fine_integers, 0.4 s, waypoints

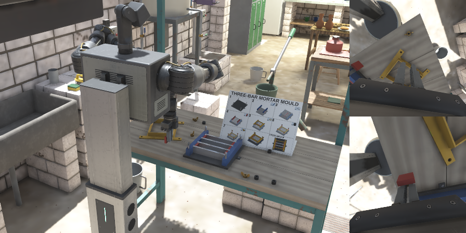R 331 -63 941, 0 0 -100, 100 -1 0, 7. L 399 201 1072, 0 0 -100, 68 73 0, 14. Base. Camera -1230 -915 1933, 80 42 -43, 47 -88 1
33122,-6324,94078,22320,22077,65,696,39856,20092,107168,-11429,-29233,2,1395,0,0,0

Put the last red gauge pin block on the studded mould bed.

43304,-19250,95003,22338,22073,29,0,39905,20004,107167,-11427,-29228,-13,1395,-22,0,5
